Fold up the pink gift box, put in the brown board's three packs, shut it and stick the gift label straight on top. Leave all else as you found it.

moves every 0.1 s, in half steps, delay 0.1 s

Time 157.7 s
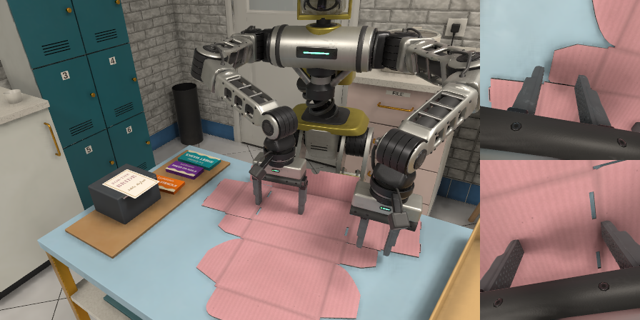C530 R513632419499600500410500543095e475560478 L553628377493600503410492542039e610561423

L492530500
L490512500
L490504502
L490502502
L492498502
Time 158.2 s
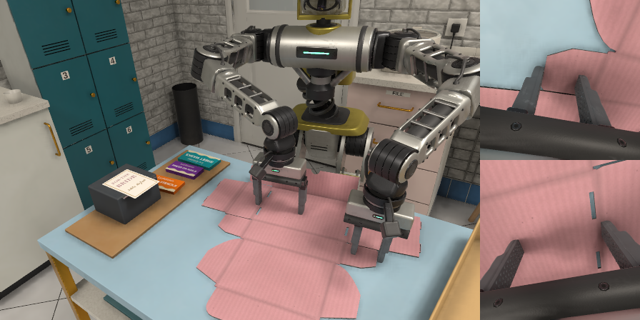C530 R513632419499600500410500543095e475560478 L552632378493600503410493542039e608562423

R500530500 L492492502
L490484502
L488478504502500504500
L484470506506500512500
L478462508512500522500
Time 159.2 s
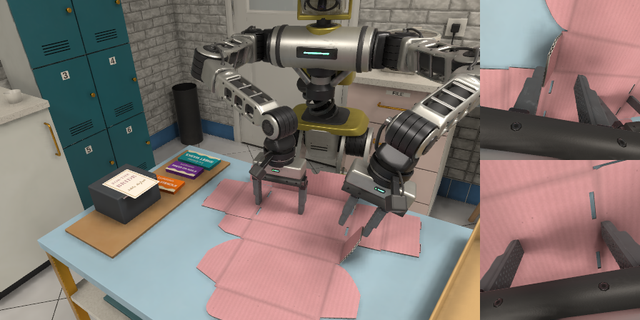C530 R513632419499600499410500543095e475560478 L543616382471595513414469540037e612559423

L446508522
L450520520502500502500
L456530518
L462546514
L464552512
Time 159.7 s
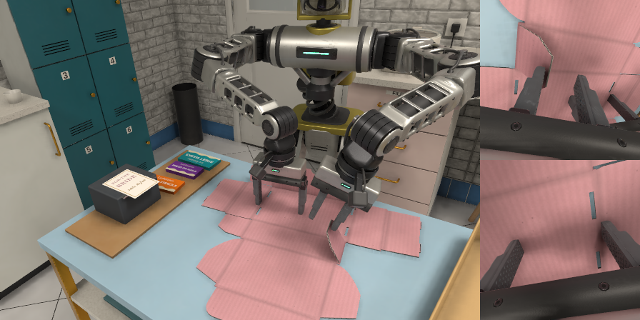C530 R513632419499600500410500543095e475560478 L530618388470594514415466540037e605560423

L478554508
L490550502
L498532498
R498524500500502498481 L504508494
R496486506498514500500 L522478486
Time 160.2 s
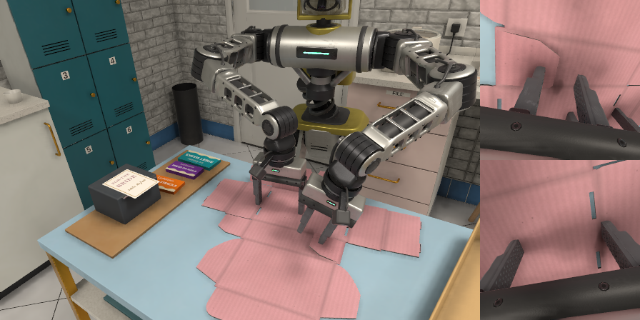C530 R513632419499600499410500543095e475560478 L526628390469594514415466540036e601565423

R494440512494528500472 L544448480500500498510
R494404516490536502500 L554434500492506488500
R492406524488542500487 L552444526484514474520e532440506
R490444544484560494500 L534474544482520472500e516446506
R488478566480578488488e440454556 L516500560486524474519e504468504
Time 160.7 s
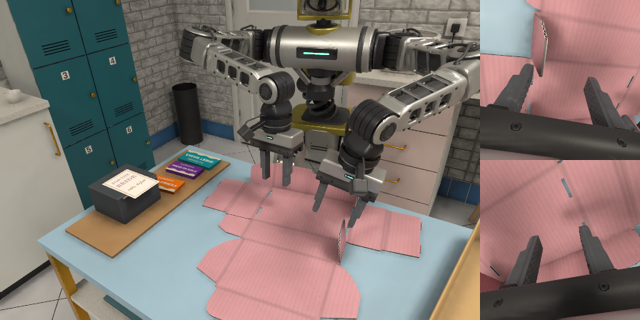C530 R511613426498599489433507574046e465546486 L538616393484599507415483550062e610553424

R489492578480584486500 L500518570490526480500e492484502
R491494580480584486484 L489528574492526486514
R495502580480584484500 L484536566492524488500
R497510578482584484489 L486542554494522490500
R495520576484578484500 L492548534
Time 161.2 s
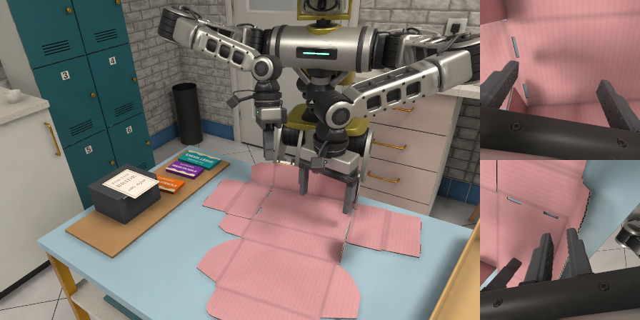C530 R509612446497596472500528596005e454538499 L536622410499600500427499568095e607551424

R494530568486570486500 L498552512500504498500
R490550542492544492500 L500544500
R484564512498516496500e496532490 L500532498
R486548500 L500524500
L500530500
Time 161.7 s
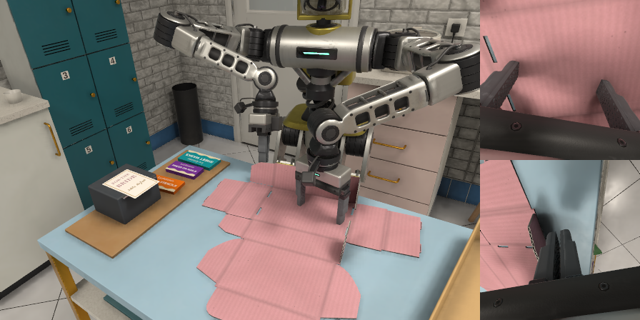C530 R506624457492594466541535584004e450541502 L536632412500600500429500571095e604556423

L500532500
hold
hold
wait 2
R498502494
R498502492
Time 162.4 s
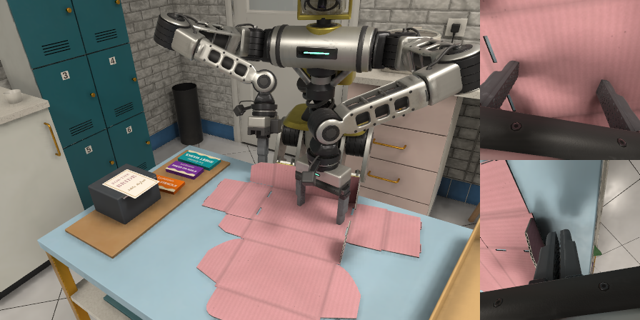C530 R506624458492594466541535584004e450543502 L536632412500600500429500571095e604556423

hold
hold
R494512484
R488520470
R486508464
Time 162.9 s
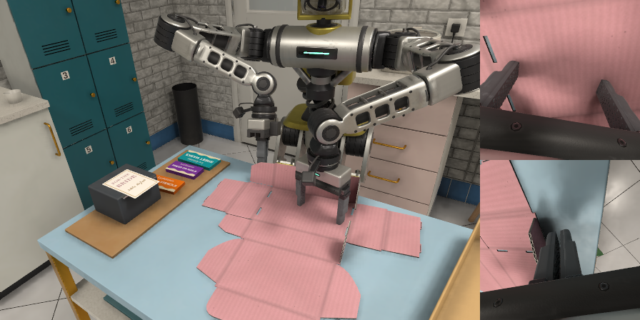C530 R505626455492594466541535584004e450543501 L536632412500600500429500571095e604556423

R490494464502500500506
R498490468504500498500
R506492470506500496514
R516496470504500494500 L500532500
R524498470504500490510
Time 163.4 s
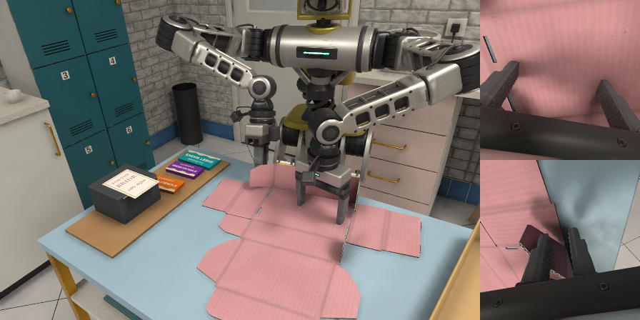C530 R504624447493595469542531585022e451544499 L536632412500600500429500571095e604556423

R526498468504498486500
R526498466506498484507
R526500470508498482500
R526504480510496482489
R524504488510496484500
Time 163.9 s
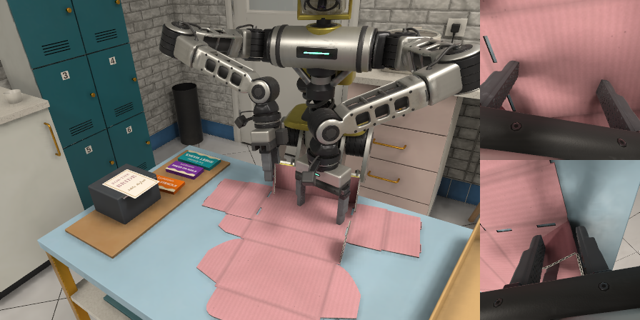C530 R512624439507596475545520587039e454547495 L536632412500600500429500571095e604556423

R522504492512498486483e504512492
R516504496512498488500e506506492
R512504500510496492493
R506504502506498496500
R502504498502500498504
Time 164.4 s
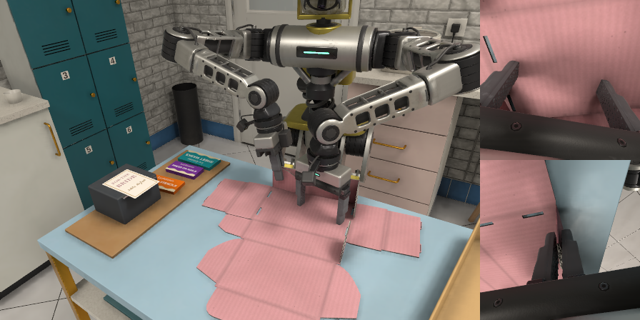C530 R516624439517597485543506590007e455550493 L536632412500600500429500571095e604556423

R494502496494502504500
R480502496484504512523
R462502506482504522500
R458494520484504526503
R472462530490504520500
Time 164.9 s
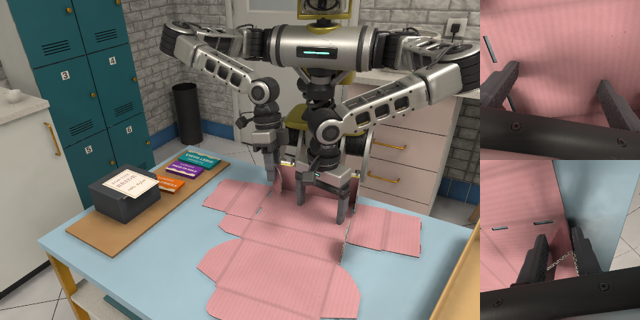C530 R511624440505596474544521587033e454547495 L536632412500600500429500571095e604556423

R486436528496496512500
R478450496504466508500
R464480462512434510504
R454498444514422512500
R454504442512420512500
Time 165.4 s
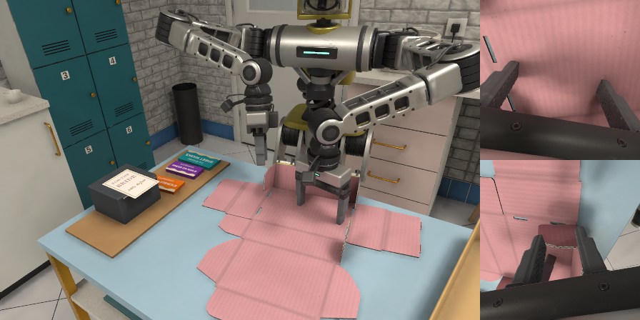C530 R504613440502597475511524596037e451541501 L536632412500600500429500571095e604556423

R454506440512416510500
R452508438512414512500
R448526432510416510500
R447548426508420506500
R449558428506428506500
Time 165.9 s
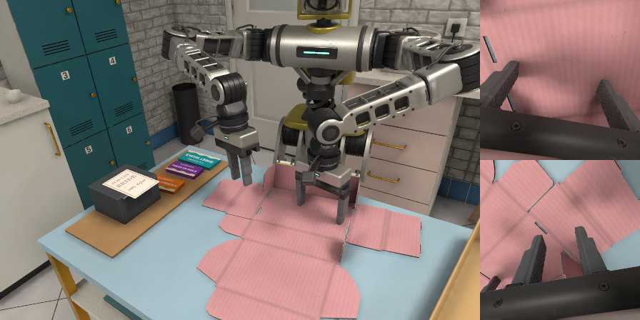C530 R490617423507599490437512577037e454550494 L536632412500600500429500571095e604556423

R454556432504432506500
R464544446502448504500
R482524472500474502500
hold
hold
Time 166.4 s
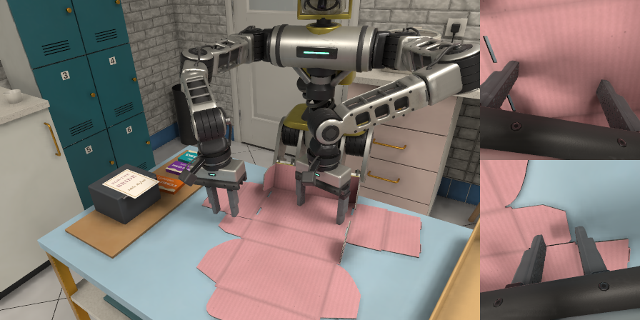C530 R482627411508600497410508542037e466562483 L536632412500600500429500571095e604556423

hold
hold
hold
R498506496
hold
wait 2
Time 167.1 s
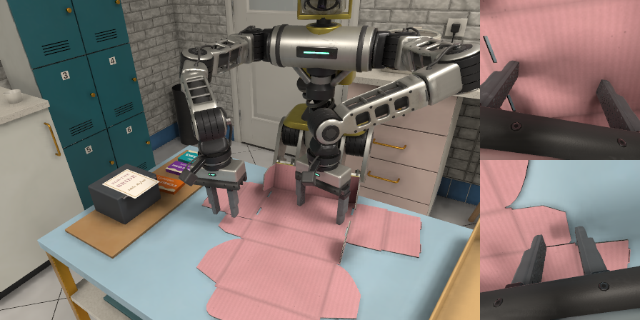C530 R482627411507600496410508542037e466562483 L536632412500600500429500571095e604556423

R502522496
R506540494
R508532494
R506510492
R508504492
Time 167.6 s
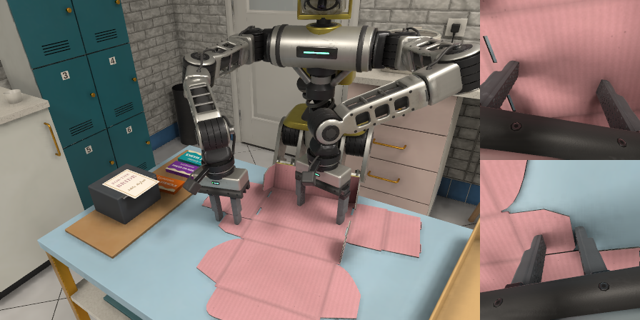C530 R483632410507600496410508542037e467565482 L536632412500600500429500571095e604556423

R508504492
R506500494
R506494494
R508484494
R510476492498500496500
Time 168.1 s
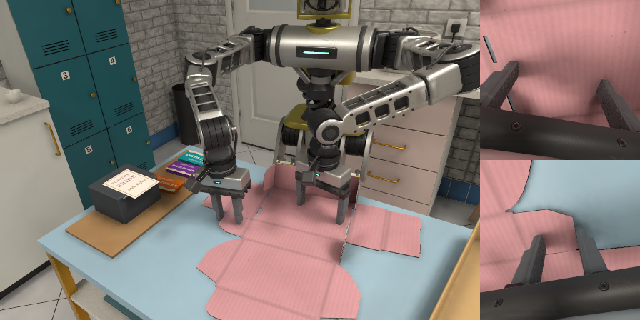C530 R484631410506600497410507542037e468565481 L536632412500600500429500571095e604556423

R514468490494500488500
R520462488490498478500
R528460484488498470500
R536462480486498468500
R544470476488500476500e496494502
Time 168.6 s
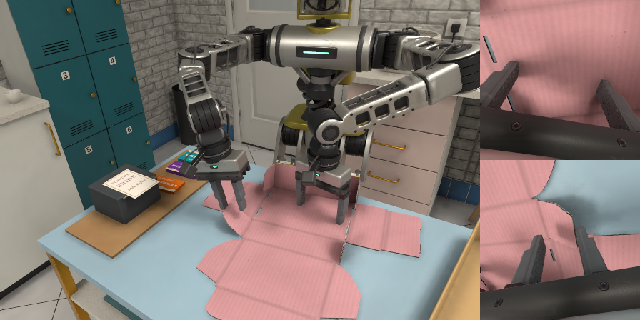C530 R487620408522597490412524541037e465562484 L536632412500600500429500571095e604556423

R550482474494500486500
R554496472498498492500
R552508474
R546520476500500498500
R542532478
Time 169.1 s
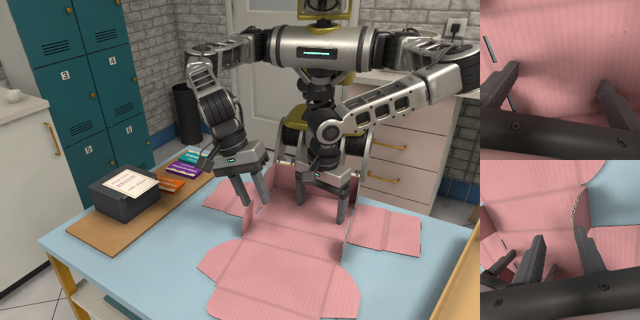C530 R501615402531594485415534539036e469560481 L536632412500600500429500571095e604556423

R536548480500500500503
R532554480
R520554486
R508550492
R500532496
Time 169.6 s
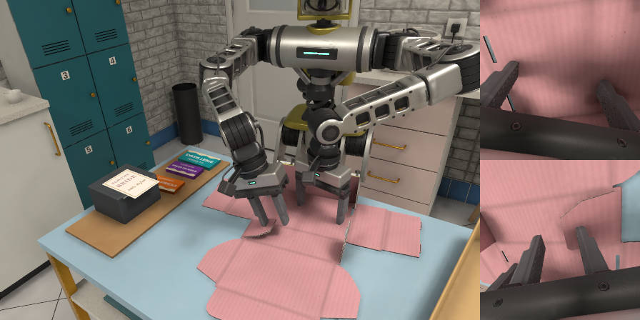C530 R509628398531594485415534539039e479568476 L536632412500600500429500571095e604556423

R496510498
R482486506
R466460512502500500497
R460458512504500506500
R462476510508500516496
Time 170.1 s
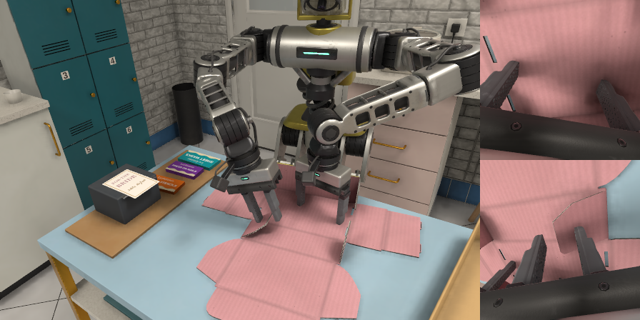C530 R504622400530594485414533540036e475566478 L536632412500600500429500571095e604556423

R462496506512500524500
R462508504516500528496
R462516504516500532500
R466514504514500530500
R478508500508500518500
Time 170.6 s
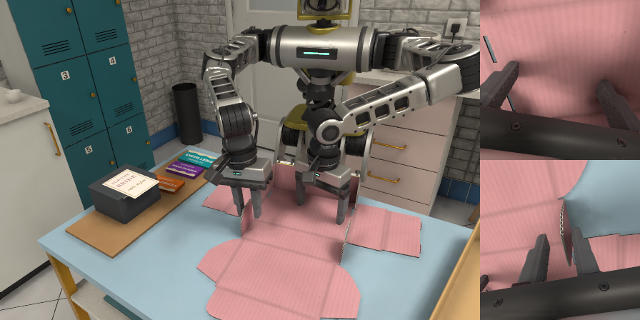C530 R493622403503600498409503542028e483562474 L536632412500600500429500571095e604556423

hold
hold
R500504498502500500486
hold
hold
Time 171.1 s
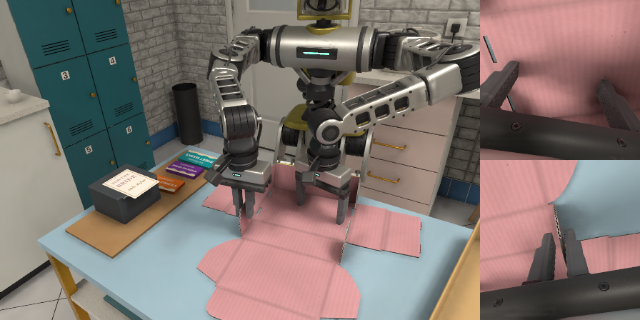C530 R493622403500600500409500542014e485562474 L536632412500600500429500571095e604556423

hold
R498504496500500500486
hold
R498502498498500500500
R500500502490500506500
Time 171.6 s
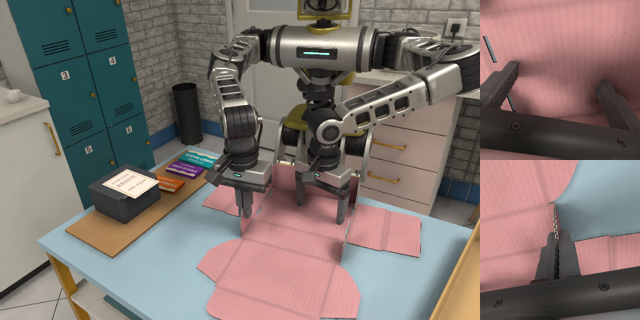C530 R493622403500600500409500542002e485562474 L536632412500600500429500571095e604556423

R502496508482500510500
R504494514478500510500
R508492522476500512500e444454534
R514494530478498512500e456456532
R518498538488498504500e470468524
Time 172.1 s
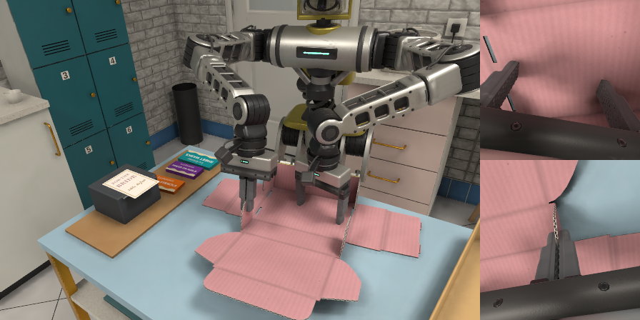C530 R494620406489597477410500544002e470554481 L536632413500600500430500572095e604556423

R524502542502496498500
R530510544
R534518544
R532528544
R530538540
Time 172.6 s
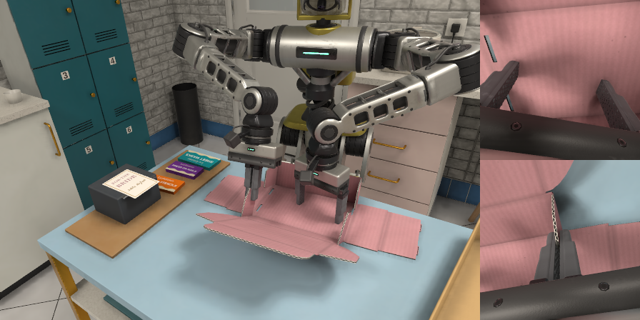C530 R497620415486594470411501545003e465547486 L535632413500600500431500572095e604556423

R528550536
R524556530
R518560520
R512558508
R508560502
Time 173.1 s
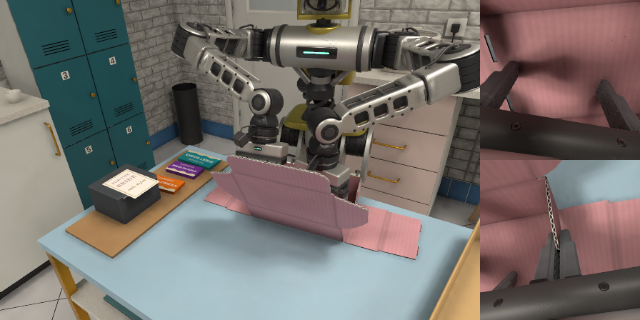C530 R501624421486595471411500545003e463547487 L535632413499600499431500572095e604556423

R504560496
R502554492
hold
hold
hold
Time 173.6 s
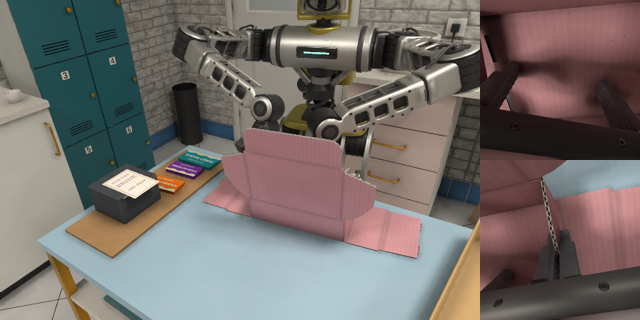C530 R502628422487595472410500544002e464549486 L535632413499600499429500571095e604556423

L504512498502504498500
L504488500502502498494
L510452504500472498500
L514418504500438500496e524446508
L520416504500422500500
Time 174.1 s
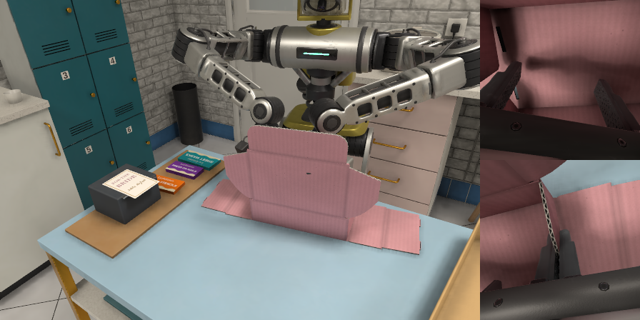C530 R502628421487595472409500542002e464550486 L537624414500600500420500560085e605554424

L522432502502420500500
L526458496502416500500
L528482490500414500504
L530494488500414500500e526484508
L530494488502414500504e526480510
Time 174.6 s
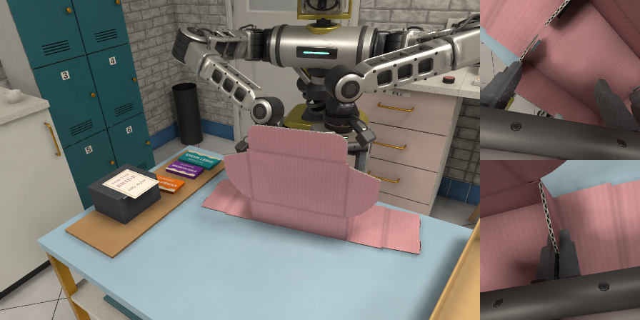C530 R501629421487595472409500542002e464550486 L545610413500600500403500476089e615542427

L528494484502414500500e524488508
L528500478500414500511e522494506
L522512466500418500500
L516522456500426500500
L508528468502456498500
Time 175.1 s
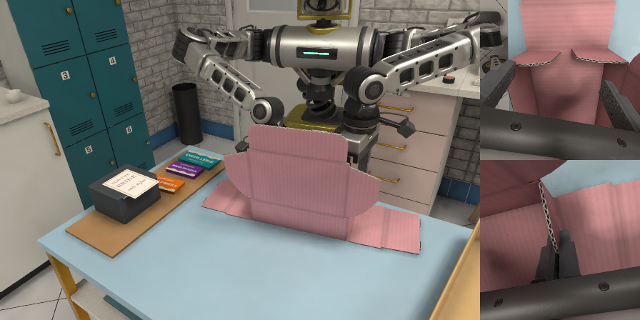C530 R502629421487595472409500542002e464550486 L552611406500600500449500414102e619541428

L500530486502486500500
L498526496500498500500
L500522498498500500487
L498526496
L498526494500502500488
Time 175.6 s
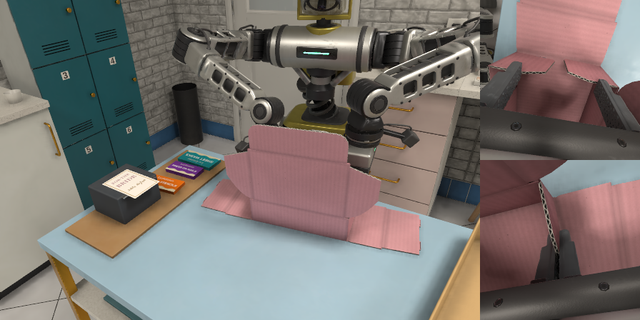C530 R501629421487595472409500542002e464550486 L552615404499600500455500411088e619543427

L498530496
L496528496500500500489
L494534496500500498500
R498520500 L492536500
R498506504504502498500 L490536500
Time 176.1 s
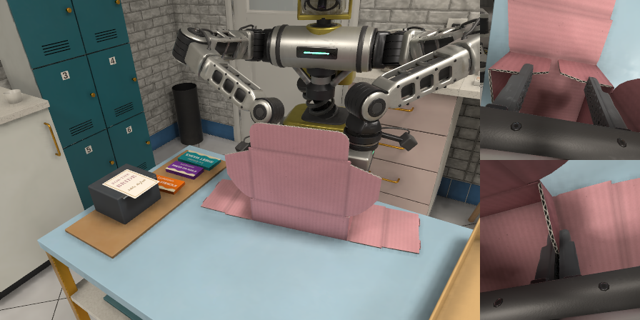C530 R502629421487595472409500542002e464550486 L551617403499600498455498411063e617544426

R498492508502504500512 L492536502
R498488504500504500500
hold
hold
R498498494
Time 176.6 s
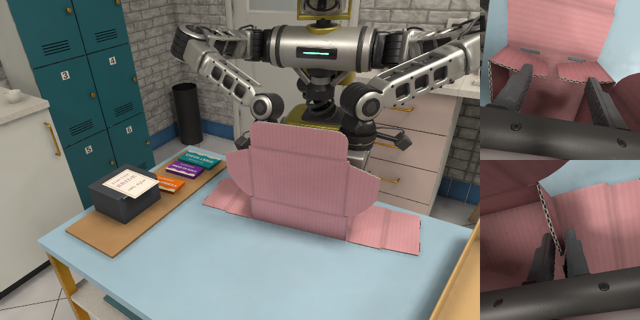C530 R501627423487595472410500544014e463549487 L549617404499600497455497411064e616544426

R496468494
R490438498502500498511
R478444518508500494500
R462466538516500488513
R448486550520500484500
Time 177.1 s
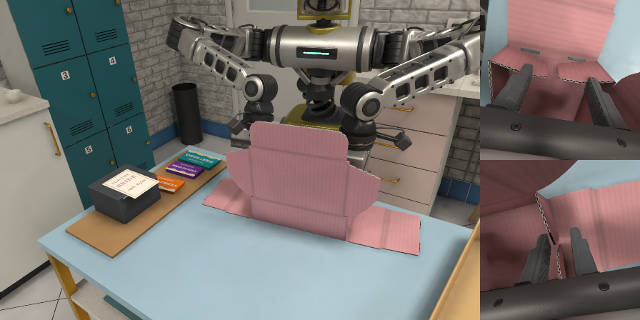C530 R497615427491597477410502544038e457544493 L549617404498600497455497411064e616544426

R440506556522500482500
R440530548520500484500
R438550534516500488500e464528536
R436560526514502490500e472530528
R442558524512502492500
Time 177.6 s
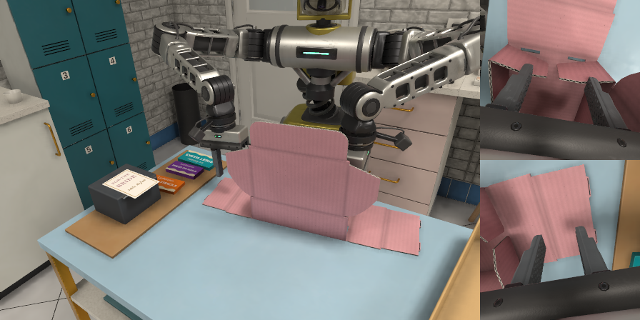C530 R481622439504600492411507544038e447548504 L549617404498600497455497411064e616544426

R464536514
hold
hold
R500502496
R500506494
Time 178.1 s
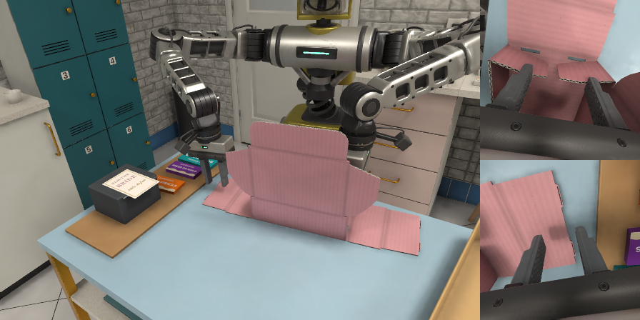C530 R475627442507600496411508545038e443553507 L549617404498600497455497411064e616544426

R500520486502496500500
R502534480502492500500
R506526482500494500500
R508510488
R510504490
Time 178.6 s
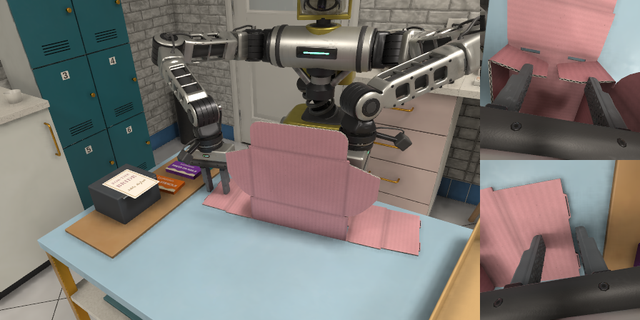C530 R476632440507600496409508542038e445555504 L549617404498600497455497411064e616544426

R510502492
R508500494
R508494494
R508484494
R512476492498498494500
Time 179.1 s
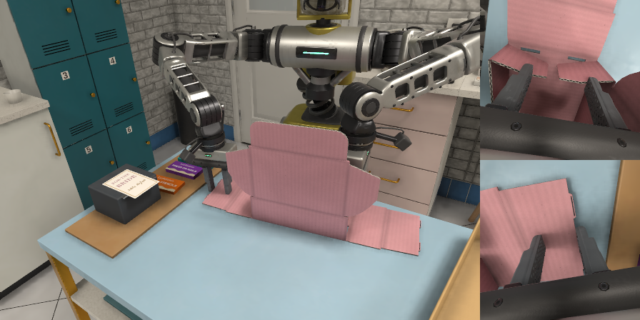C530 R477631439506600497410507542039e445555503 L549617404498600497455497411064e616544426

R518468488494498484500
R524460484488500474500
R534458482486500468500
R542462478484500466500
R552474474490498476500
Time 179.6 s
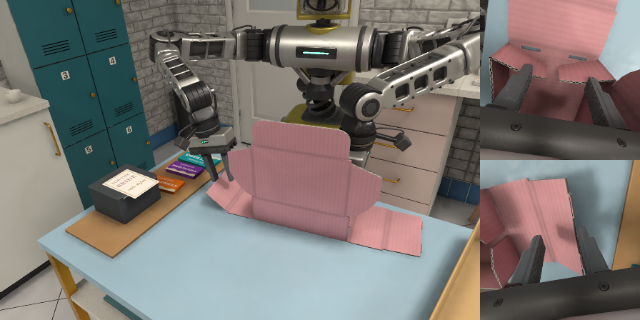C530 R482619437526596487413529541039e442555509 L549617404499600497455497411064e616544426

R558486472496498488500e514496478
R544498478e514496478
R516506490e504500494
R480498508496500490500
R454492518494500482538
